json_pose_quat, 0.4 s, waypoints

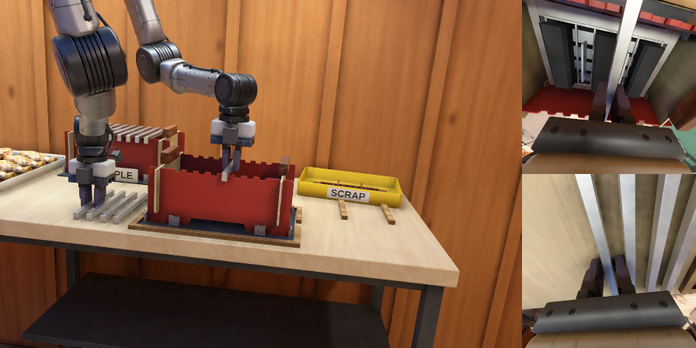R 62 26 859, 0 0 -100, 100 -9 0, 22. L 393 15 980, 0 0 -100, 100 -8 0, 12. Base. Camera 472 -986 1219, -1 97 -25, 100 3 7
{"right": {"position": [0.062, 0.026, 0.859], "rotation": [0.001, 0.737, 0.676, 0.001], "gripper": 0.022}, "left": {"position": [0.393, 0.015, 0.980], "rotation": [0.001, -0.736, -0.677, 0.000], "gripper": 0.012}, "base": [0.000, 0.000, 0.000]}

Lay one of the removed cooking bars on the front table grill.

{"right": {"position": [0.061, 0.026, 0.859], "gripper": 0.007}, "left": {"position": [0.394, 0.016, 0.980], "rotation": [0.001, -0.736, -0.677, -0.001], "gripper": 0.027}}
